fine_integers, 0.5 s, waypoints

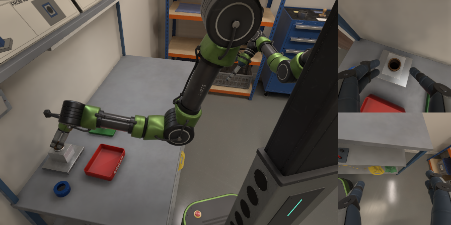R 652 -160 124, 42 44 -79, 89 -38 26, 126, tips 0 -75 146, 12 74 147, -12 74 147. L 276 754 141, 10 54 -84, 98 -19 0, 63, tips 0 41 145, 12 -39 146, -12 -40 147. Base. Camera -391 482 796, 73 -19 -66, -24 -97 2
65190,-16027,12449,-23233,-16826,-9573,12610,0,-7483,14560,1151,7362,14674,-1151,7362,14675,27610,75415,14133,-20897,-17188,-6191,6307,0,4079,14492,1151,-3920,14631,-1151,-3957,14660,0,0,0

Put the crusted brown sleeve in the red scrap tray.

65217,-16055,12439,-23228,-16823,-9593,12610,0,-7483,14560,1152,7360,14675,-1151,7360,14675,28040,77163,9933,-20864,-17284,-6151,4759,0,3376,14494,1152,-3329,14635,-1151,-3267,14663,-9,2,8
